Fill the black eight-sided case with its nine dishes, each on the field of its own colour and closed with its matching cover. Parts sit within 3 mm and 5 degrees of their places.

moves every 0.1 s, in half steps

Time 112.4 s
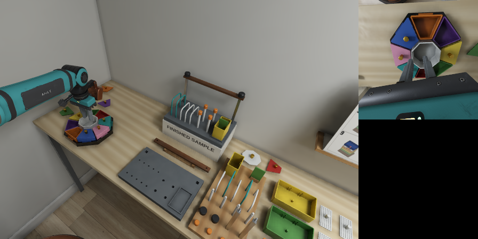C542 R400663427500600500410500543029

R501492646500598500500
R501496646502598499500
R501500644501598499505
R500510645501598498500
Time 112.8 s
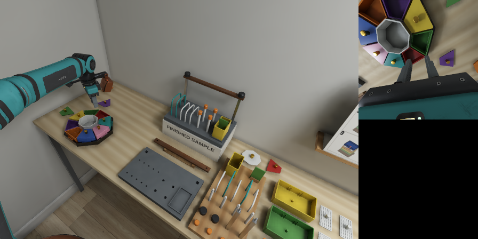C542 R400662452500600500448500585034

R500524643500596500500
R500548633502588501500
R500564616502578501500
R500560581502556500500
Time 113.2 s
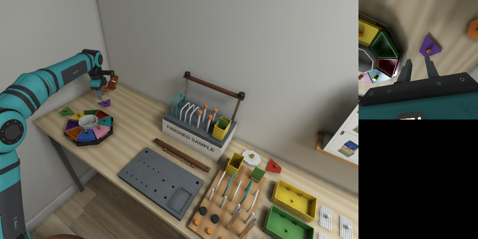C542 R400669476500600500499500600034

R499542550502534500503
R500520522502516500500
hold
R500500500500502500500
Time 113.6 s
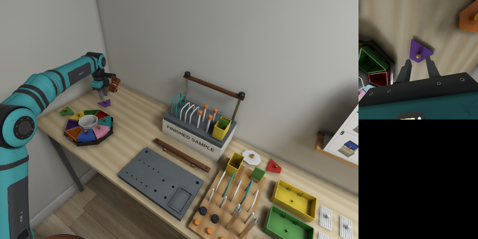C542 R400675482500600500514500599037

hold
hold
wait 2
R502510500
R502522500
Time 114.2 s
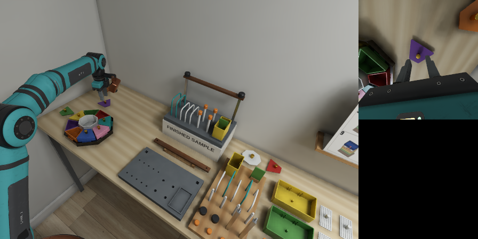C542 R400676482500600500514500599037

R500534500
R500538498
R500534498
R500528498
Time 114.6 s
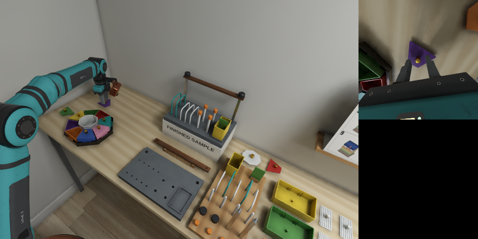C542 R400682482500600500514500599037

R500516498
R500508498
R500502498
hold
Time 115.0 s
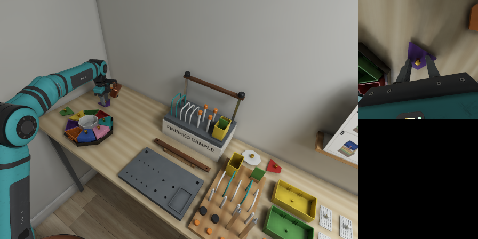C542 R400684482500600500514500599037

R500498498500500498464
hold
hold
hold
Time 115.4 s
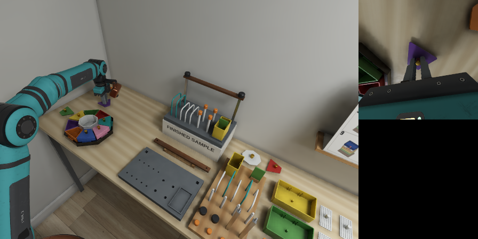C542 R400684482501600500514500599013

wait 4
R497486490500496500500
R493470479500490500500
R481440452500474500500
R468414421500456500500
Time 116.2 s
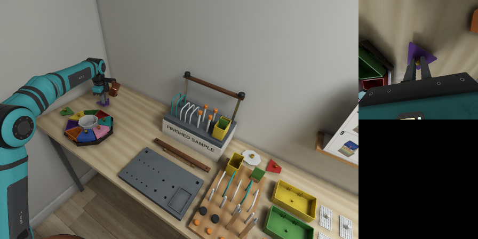C542 R399681479500600500508500600013

R457400391500440500500
R448404371500428500500
R443432361500422500500
R442460356500420500500
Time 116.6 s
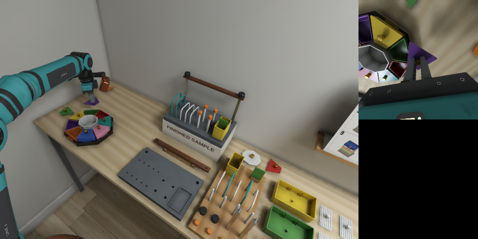C542 R391665460501600500470500595013

R443484356500420500500
R444494358500420500500
R448498370499426502500
R455502386499436502500
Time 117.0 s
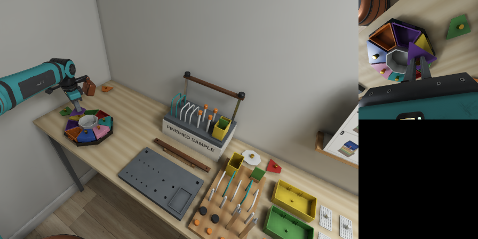C542 R381664436501600501430500571013

R468508418499454501500
R480514449500472500500
R490512475500486500500
hold
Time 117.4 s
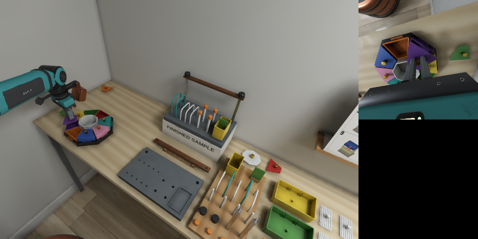C542 R377666425500600501416500554013

R499500496
hold
hold
R501508497500502500500
R501518497
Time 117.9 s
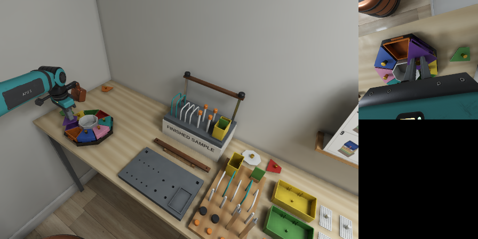C542 R377666425500600501416500554013

R501528497
R500530500
R500528500
R501522497
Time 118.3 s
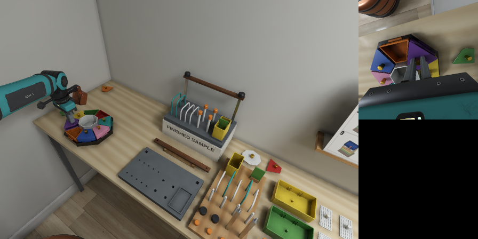C542 R377672425500600501416500554013

R501516497
R501510497
R500506500
hold
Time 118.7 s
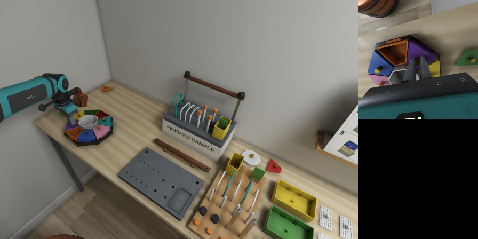C542 R377674425500600501416500554013

hold
R501500497500500500513
hold
hold
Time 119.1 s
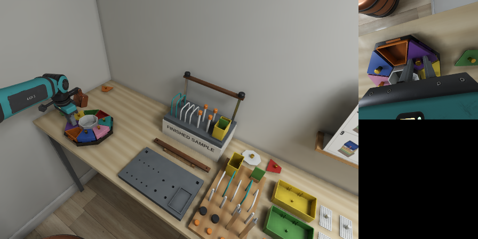C542 R377675425500600501416500554026

hold
R499496498
R499486498
R498472501
R492454510500502500500
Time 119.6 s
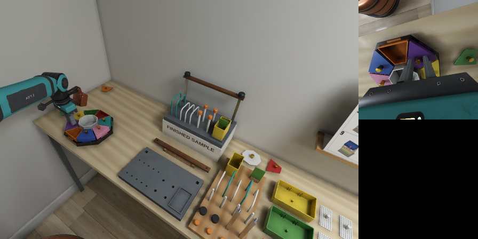C542 R377672425500600501416500554026

R479446526500504500503
R455458556500508500500
R434478585500514500503
R416496608500516500500
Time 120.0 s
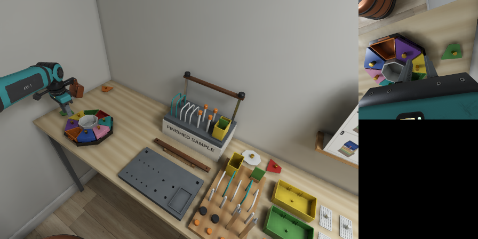C542 R369666435501600500419500559031

R405508619500518500500
R408526614500518500500
R419544600498516501505
R443548572
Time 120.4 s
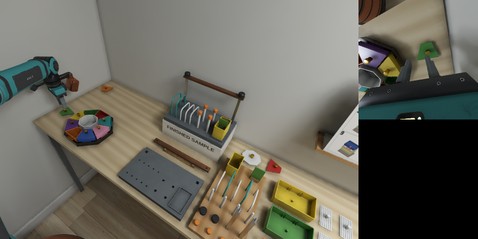C542 R354671454501600499426501567036

R466538543501506502500
R485520519
hold
R500500500
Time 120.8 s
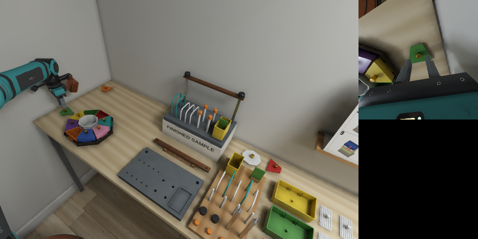C542 R351675458500600500427500568036

hold
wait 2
R501508499
R501520499
R501532499499502501500
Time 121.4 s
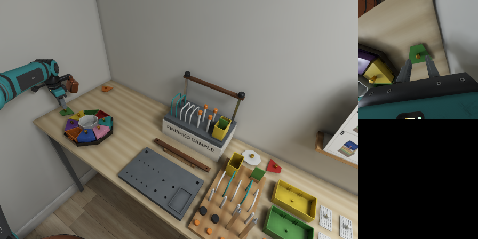C542 R351677458500600500427500568036

R501538499
R501534499
R500528497
R500516497
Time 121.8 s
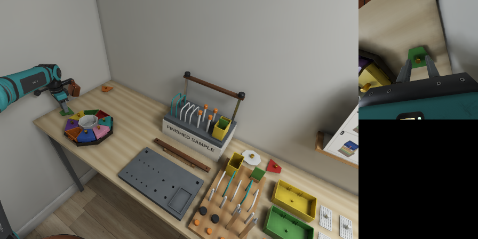C542 R351683458500600499427500569036

hold
R501502499
hold
R501498499501500499464
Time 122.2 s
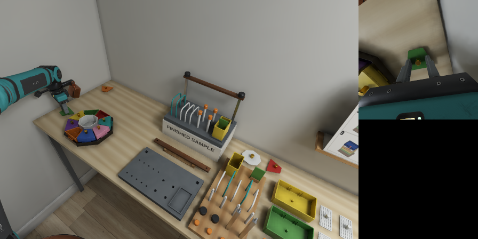C542 R351685458500600499427500569036

hold
hold
hold
hold
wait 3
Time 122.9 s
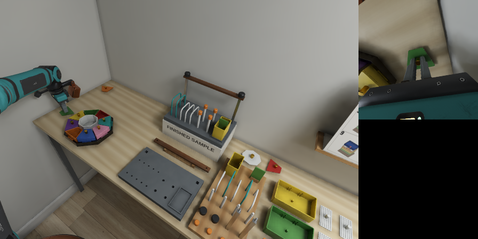C542 R351685458501600500427500569012

R507486496501496501500
R519470493501488501500
R544438486500472500500
R570412480500454500500
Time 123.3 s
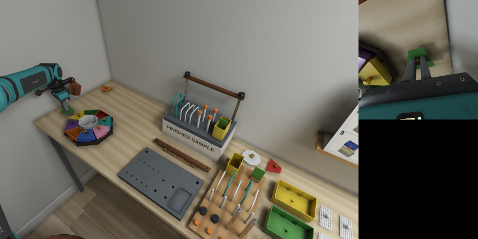C542 R355679457500600500421500561012

R598400474500436500500
R616406470500424500500
R626434467500418500500
R627462466499416498500
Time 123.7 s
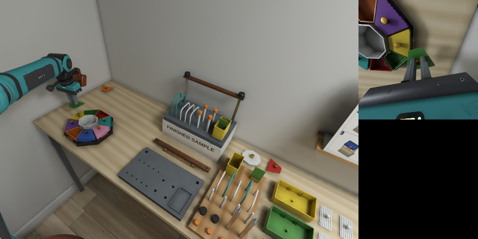C542 R374665452500600500402500521012

R618486469499422498500
R601498472500432498500
R573508479500452500500
R545514487500470500500
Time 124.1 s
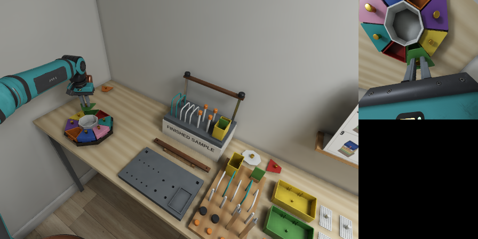C542 R390665448500600500401500484012

R521512493
R507506495500494498500
hold
hold
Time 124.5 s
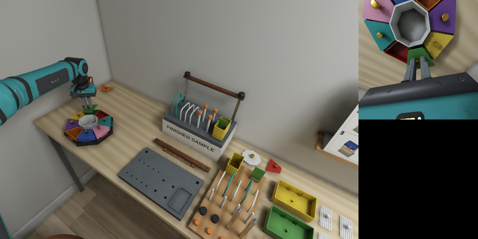C542 R392666448501600500402501480012

hold
hold
R500508500
R500518500500498500500
R500528500
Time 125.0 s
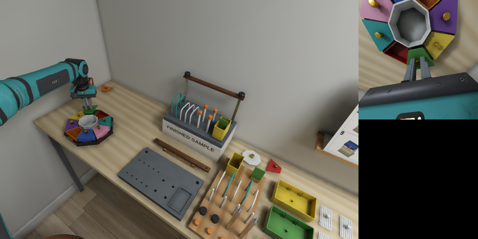C542 R392669448501600500402501480012

R500530500
R500526498
R500520498
R500514498
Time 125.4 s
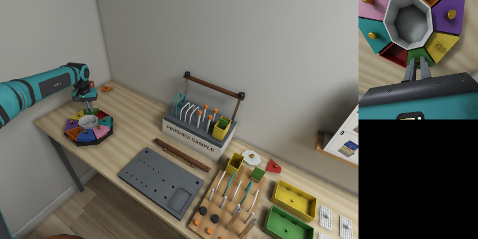C542 R392673448501600500402501479012

R500510498
R500506498
R500504498
hold
hold
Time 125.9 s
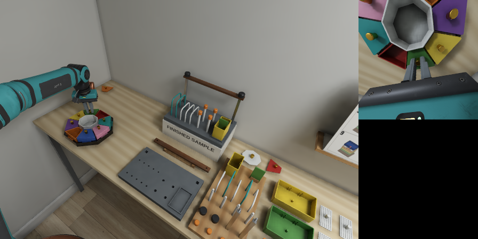C542 R392675448501600500402501479012

R500500500500500500514
hold
hold
hold
